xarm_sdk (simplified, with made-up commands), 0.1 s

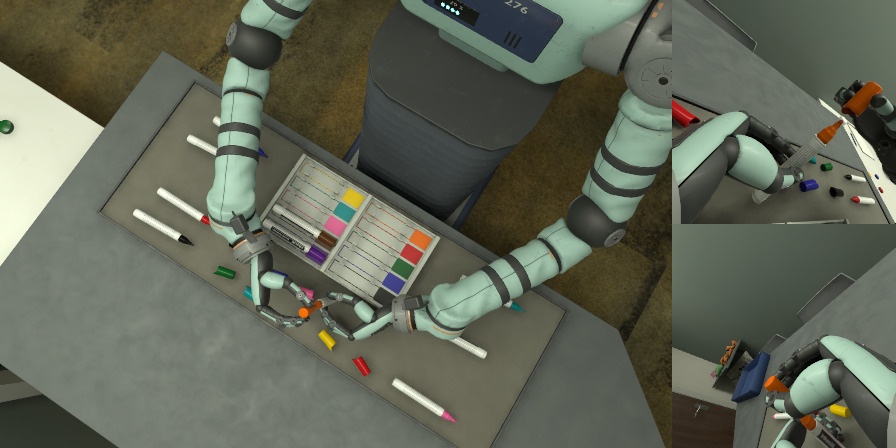R 555 -1 992, -12 98 15, 93 16 -32, 11, tips 13 27 104, 17 51 105, 3 52 105. L 520 22 896, -2 -99 -11, -94 -2 34, 11, tips 13 -27 104, 18 -50 106, 3 -51 105. Base. Camera 560 63 1893, -16 -10 -98, -54 84 0
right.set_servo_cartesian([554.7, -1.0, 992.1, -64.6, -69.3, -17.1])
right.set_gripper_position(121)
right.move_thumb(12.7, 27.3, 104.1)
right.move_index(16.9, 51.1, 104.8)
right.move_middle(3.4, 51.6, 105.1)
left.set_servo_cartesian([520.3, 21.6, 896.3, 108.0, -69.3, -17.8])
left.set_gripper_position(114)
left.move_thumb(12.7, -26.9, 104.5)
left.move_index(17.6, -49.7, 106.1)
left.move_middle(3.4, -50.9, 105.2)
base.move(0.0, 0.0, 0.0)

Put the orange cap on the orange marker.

right.set_servo_cartesian([554.4, 1.8, 989.8, -61.1, -68.3, -20.9])
right.set_gripper_position(0)
right.move_thumb(12.8, 38.3, 101.0)
right.move_index(16.8, 43.7, 102.2)
right.move_middle(3.4, 47.6, 103.1)
left.set_servo_cartesian([520.4, 21.4, 895.6, 107.9, -69.3, -17.7])
left.set_gripper_position(0)
left.move_thumb(13.8, -40.3, 100.7)
left.move_index(17.0, -39.9, 102.8)
left.move_middle(3.6, -47.2, 103.8)
base.move(-0.1, 0.0, 0.0)
